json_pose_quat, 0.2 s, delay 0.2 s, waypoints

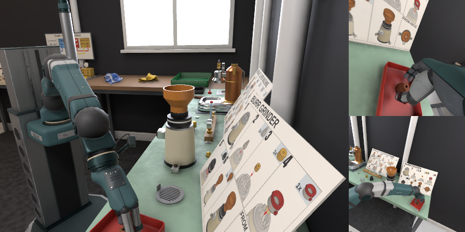R 789 -219 836, 0 0 -100, 95 -31 0, 46, tips 15 15 124, 21 76 125, 4 77 125. Base. Camera 1123 -459 1225, -60 73 -33, 78 63 -2
{"arm": {"position": [0.789, -0.219, 0.836], "rotation": [0.001, -0.809, -0.588, -0.001], "gripper": 0.046, "thumb": [0.015, 0.015, 0.124], "index": [0.021, 0.076, 0.125], "middle": [0.004, 0.077, 0.125]}, "base": [0.000, 0.000, 0.000]}

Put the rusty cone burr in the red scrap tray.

{"arm": {"position": [0.789, -0.219, 0.840], "gripper": 0.045, "thumb": [0.015, 0.017, 0.124], "index": [0.021, 0.077, 0.125]}, "base": [0.000, 0.000, -0.001]}
